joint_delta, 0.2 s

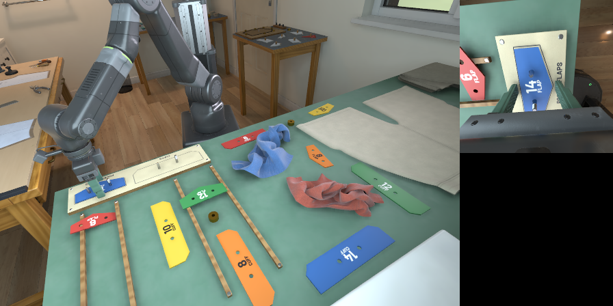R joints 38 41 81 0 58 -144, 434 -370 804, 0 0 -100, -96 -28 0, 68. Torso joints 323. Base. Camera 1024 -43 1302, -78 10 -61, 18 98 -8

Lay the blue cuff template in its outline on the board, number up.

R499496499500505501500 B500500500
